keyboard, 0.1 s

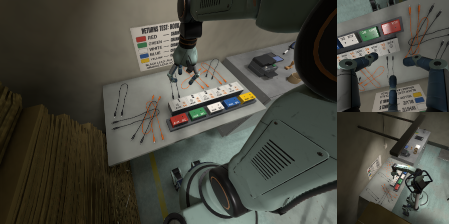R 59 354 403, -4 100 -2, -90 -3 42, 57, tips 0 -45 146, 28 16 134, -28 16 134. Base. Camera 1503, 0 85 53, 100 0 0

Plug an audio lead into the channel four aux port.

> d1 f4 w5 e4 x19 thumb 0 4 -4
